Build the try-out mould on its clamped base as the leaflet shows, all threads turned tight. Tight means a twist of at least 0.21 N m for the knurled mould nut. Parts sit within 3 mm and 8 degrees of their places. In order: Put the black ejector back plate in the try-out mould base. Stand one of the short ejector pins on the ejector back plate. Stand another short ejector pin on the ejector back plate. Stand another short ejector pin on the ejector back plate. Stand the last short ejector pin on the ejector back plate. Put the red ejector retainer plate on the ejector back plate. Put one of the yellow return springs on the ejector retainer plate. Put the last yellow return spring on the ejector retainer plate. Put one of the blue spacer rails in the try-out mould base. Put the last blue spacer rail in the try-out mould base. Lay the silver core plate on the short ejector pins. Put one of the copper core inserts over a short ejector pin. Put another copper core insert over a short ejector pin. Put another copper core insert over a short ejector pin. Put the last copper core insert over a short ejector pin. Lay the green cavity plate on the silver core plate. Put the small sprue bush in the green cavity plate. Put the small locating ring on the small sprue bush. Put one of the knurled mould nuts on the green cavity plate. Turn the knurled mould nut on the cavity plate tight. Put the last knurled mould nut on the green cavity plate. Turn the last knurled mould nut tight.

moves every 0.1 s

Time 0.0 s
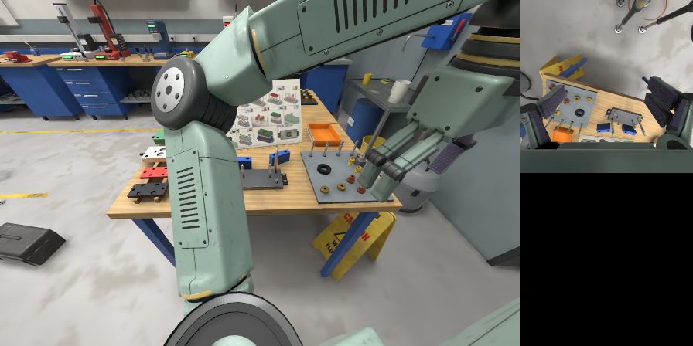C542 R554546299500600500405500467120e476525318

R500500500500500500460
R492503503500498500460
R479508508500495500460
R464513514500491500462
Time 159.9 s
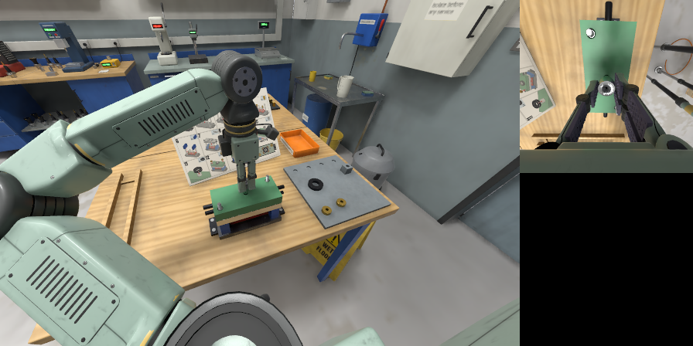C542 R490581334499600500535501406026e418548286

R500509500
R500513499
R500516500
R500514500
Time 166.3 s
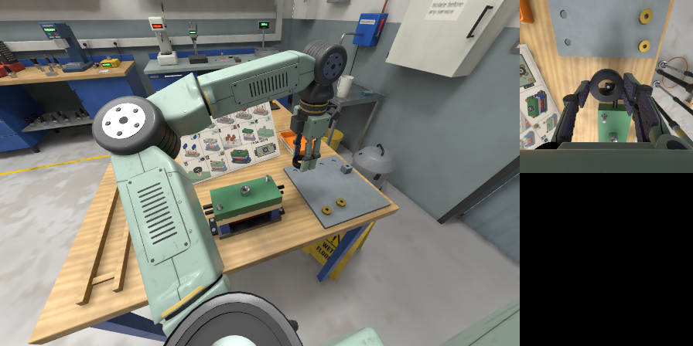C542 R529578353500600501536501407054e451537316

R452489475
R452495475e460508471
R452498476
R454501476
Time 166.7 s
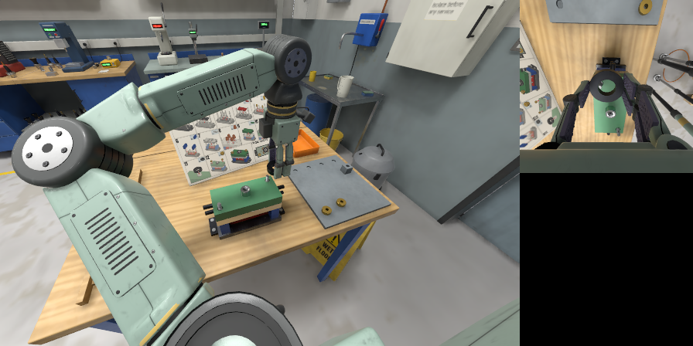C542 R509576343500600501536501407054e434539303

R456502477
R459505478
R464509481
R472513486
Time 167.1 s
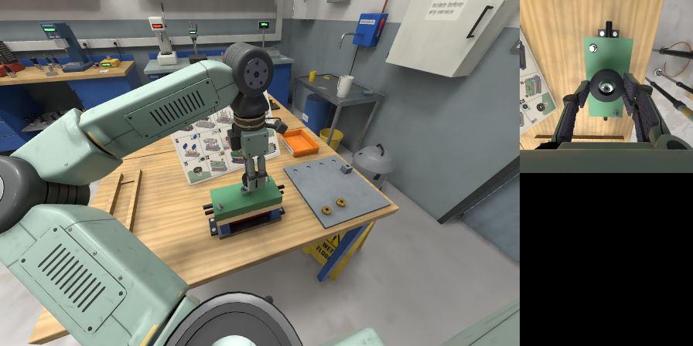C542 R493579335500600501536501407054e421545290

R482515491
R491511496
hold
hold
R500499500
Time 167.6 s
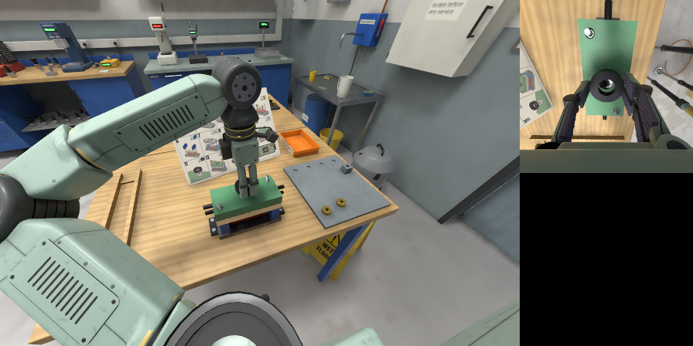C542 R490582333500600500536500407054e418549286

hold
R500502500e500498498
R500505501e499495495
R499507501e499494493
R499507500e499493493
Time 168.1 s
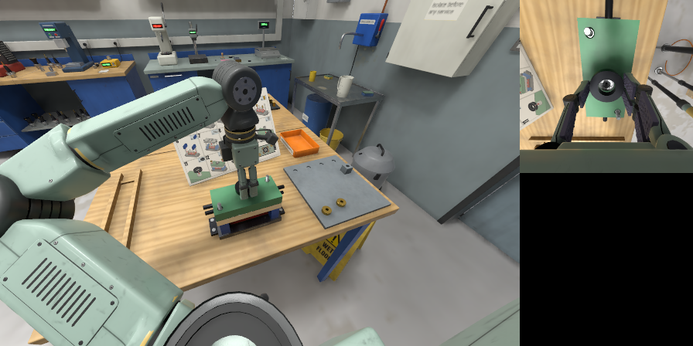C542 R490584333500600500536500407054e417547284

R500507500e499496495
R500508500
R500508500
R500507500
